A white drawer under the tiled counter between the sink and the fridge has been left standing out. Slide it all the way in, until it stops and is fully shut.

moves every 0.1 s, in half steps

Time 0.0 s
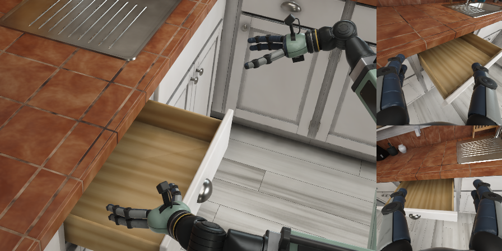C540 R558705578408538510517516597126t500425646i512574647m488574647e624688550 L493730463450542576583499556126t500575645i512426647m488426647e549705412

R500498500
R498508498499502496500
R495522497498504488500
R493540493498506476500
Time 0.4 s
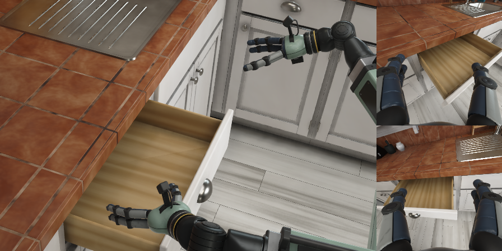C540 R558708578410542511519516597126t500425646i512574647m488574647e623688549 L494730463450542576583499556126t500575645i512426647m488426647e549705412

R492556489496508468500
R491568483495510462500
R493578481495512458500
R494582475495512458500
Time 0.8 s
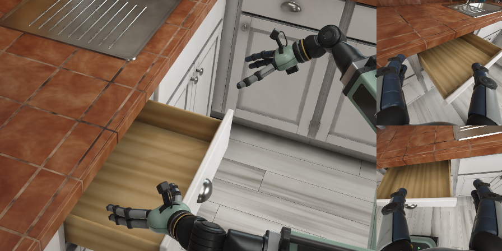C540 R557721575423562515528513595126t500425646i512574647m488574647e617689546 L494730463450542576583499556126t500575645i512426647m488426647e549705412

R497588470495512458500
R498594464495512458500
R497600458494512456500
R493604450495510458500
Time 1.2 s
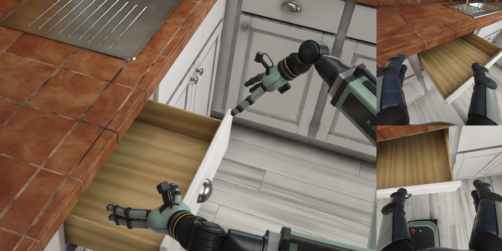C540 R557739568442580517538508592126t500425646i512574647m488574647e608694540 L494730463450542576583499556126t500575645i512426647m488426647e549705412

R491608447495510460500
R488610445496510466500
R482608444495508470500
R475600450496506476500
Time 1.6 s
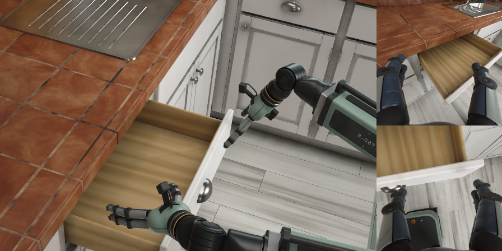C540 R555759559460590517544502590126t500425646i512574647m488574647e598704532 L493730463450542576583499556126t500575645i512426647m488426647e549705412

R467586461497504482500
R461566476498504488500
R460544491
R469526499 L500498500
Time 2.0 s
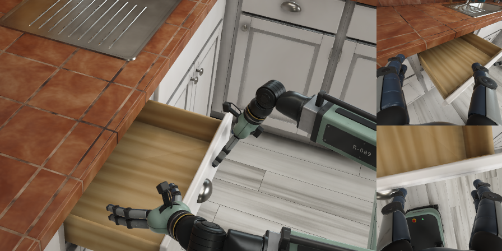C540 R548770555467593517546500589126t500425646i512574647m488574647e589712529 L493730463450542576583499556126t500575645i512426647m488426647e549705412

R482510501
hold
hold
hold
R489498504502500502500
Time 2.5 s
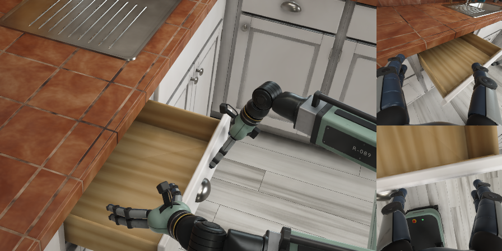C540 R547771555467593517546500589126t500425646i512574647m488574647e587713530 L494730463450542576583499556126t500575645i512426647m488426647e549705412

R475500508503500504500
R456500516505502507500
R441500521506502509500
R422500528506502513500
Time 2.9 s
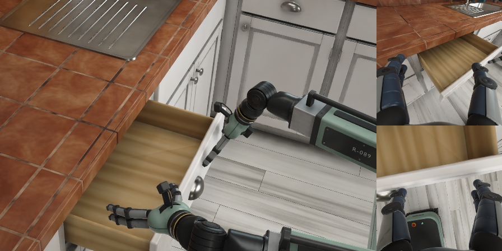C540 R542771556465592518545500589126t500425645i512574647m488574647e583714531 L494730463450542576583499556126t500575645i512426647m488426647e549705412

R408500532509502515500
R399502536509502519500
R396502534509502519500
R399502536509502519500
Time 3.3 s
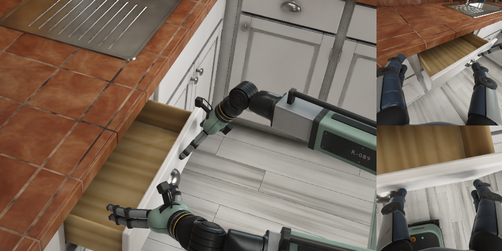C540 R526772562457587522545500589126t500425645i512574647m488574647e571717535 L494730463450542576583499556126t500575645i512426647m488426647e549705412

R398502534509502517500
R398502534509500517500
R400502534509500517500
R408502532509502517500
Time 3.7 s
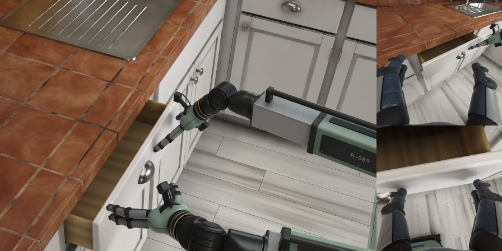C540 R508772569448581526545500589126t500425645i512574647m488574647e559721539 L494730463450542576583499556126t500575645i512426647m488426647e549705412

R420502528509502515500
R433502524506502513500
R445500520506500509500
R458500514
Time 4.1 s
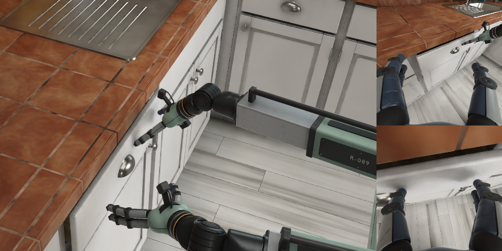C540 R493772574441574530545500589126t500424645i512574647m488574647e550724542 L493730463450542576583499556126t500575645i512426647m488426647e549705412

R467498510503502504500t500501501
R477500508
R485500507t500501500
R490498504t500501500
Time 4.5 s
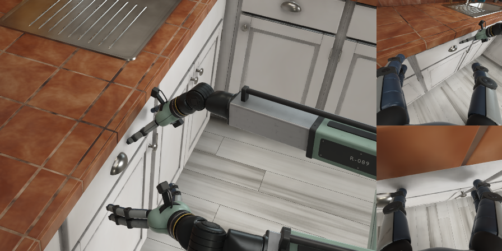C540 R488772575439573531545500589126t500424646i512574647m488574647e546725544 L493730463450542576583499556126t500575645i512426647m488426647e549705412

R490498504
R489498504
hold
R487500504
